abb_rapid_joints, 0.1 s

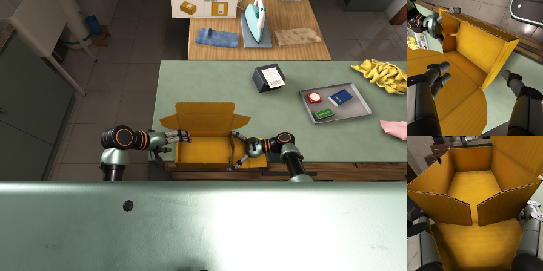R joints 1 10 63 80 -84 -26, 378 -107 870, 2 93 -37, 100 -2 0, 126, tips 0 -86 139, 12 85 140, -12 83 141. L joints -19 1 120 39 -85 -71, 365 99 980, 23 -61 -76, -20 73 -65, 95, tips 0 58 146, 12 -53 147, -12 -54 147. Torso joints 889. Base. Head 0 66. Camera 112 0 1628, 41 0 -91, 0 -100 0
T_ROB_R: MoveAbsJ [0.6,10.2,62.8,79.8,-83.9,-25.7], vmax, fine, tool0;
T_ROB_R: g_MoveTo 126.1;
T_ROB_R: Set_thumb [0.0,-86.2,138.6];
T_ROB_R: Set_index [11.5,84.6,140.4];
T_ROB_R: Set_middle [-11.5,83.1,140.9];
T_ROB_L: MoveAbsJ [-19.0,1.4,120.3,38.9,-85.0,-70.8], vmax, fine, tool0;
T_ROB_L: g_MoveTo 94.8;
T_ROB_L: Set_thumb [0.0,58.2,146.0];
T_ROB_L: Set_index [11.5,-53.1,146.7];
T_ROB_L: Set_middle [-11.5,-54.3,146.9];
Set_torso [889.5];
Set_base [0.0,0.0,0.0];
Set_head [0.1,65.9];

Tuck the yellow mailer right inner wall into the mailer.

T_ROB_R: MoveAbsJ [0.7,10.2,62.7,79.8,-83.9,-25.7], vmax, fine, tool0;
T_ROB_R: Set_thumb [0.0,-84.7,139.8];
T_ROB_R: Set_index [11.5,80.4,142.5];
T_ROB_R: Set_middle [-11.5,81.4,141.9];
T_ROB_L: MoveAbsJ [-19.0,-1.4,121.5,38.0,-88.5,-54.6], vmax, fine, tool0;
T_ROB_L: g_MoveTo 79.9;
T_ROB_L: Set_thumb [0.0,51.8,146.0];
T_ROB_L: Set_index [11.5,-41.2,146.7];
T_ROB_L: Set_middle [-11.5,-43.4,146.9];
Set_head [0.3,65.9];
